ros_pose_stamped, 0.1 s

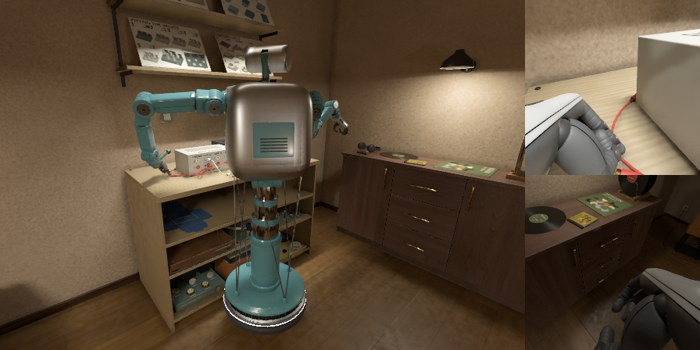R 493 -609 1028, 53 -4 -85, -57 -76 -31, 13, tips 17 27 106, 18 67 108, 7 43 74. L 328 518 831, 30 -51 -81, -86 -50 0, 0, tips 21 -44 80, 18 -45 124, 6 -44 75. Base. Camera -1218 235 1276, 94 -17 -29, -17 -99 1
right_pose: {position: {x: 0.4932, y: -0.6093, z: 1.0282}, orientation: {x: -0.900, y: 0.337, z: -0.264, w: 0.076}}
right_gripper: {position: 0.0127}
right_thumb: {thumb_x: 0.0174, thumb_y: 0.0271, thumb_z: 0.1061}
right_index: {index_x: 0.0176, index_y: 0.0665, index_z: 0.1076}
right_middle: {middle_x: 0.0066, middle_y: 0.0431, middle_z: 0.0740}
left_pose: {position: {x: 0.3283, y: 0.5184, z: 0.8309}, orientation: {x: 0.825, y: -0.472, z: 0.269, w: 0.157}}
left_gripper: {position: 0.0000}
left_thumb: {thumb_x: 0.0213, thumb_y: -0.0439, thumb_z: 0.0803}
left_index: {index_x: 0.0176, index_y: -0.0453, index_z: 0.1236}
left_middle: {middle_x: 0.0057, middle_y: -0.0437, middle_z: 0.0750}
base: {forward: 0.0000, left: 0.0000, turn_left: 0.000}

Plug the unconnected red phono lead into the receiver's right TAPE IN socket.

right_pose: {position: {x: 0.4933, y: -0.6090, z: 1.0284}, orientation: {x: -0.900, y: 0.337, z: -0.264, w: 0.075}}
right_thumb: {thumb_x: 0.0173, thumb_y: 0.0276, thumb_z: 0.1061}
right_index: {index_x: 0.0177, index_y: 0.0666, index_z: 0.1076}
right_middle: {middle_x: 0.0066, middle_y: 0.0438, middle_z: 0.0743}
left_pose: {position: {x: 0.3240, y: 0.5402, z: 0.8299}, orientation: {x: 0.825, y: -0.472, z: 0.268, w: 0.155}}
left_thumb: {thumb_x: 0.0215, thumb_y: -0.0439, thumb_z: 0.0803}
left_index: {index_x: 0.0166, index_y: -0.0508, index_z: 0.1249}
left_middle: {middle_x: 0.0057, middle_y: -0.0436, middle_z: 0.0749}
base: {forward: -0.0001, left: -0.0001, turn_left: 0.000}
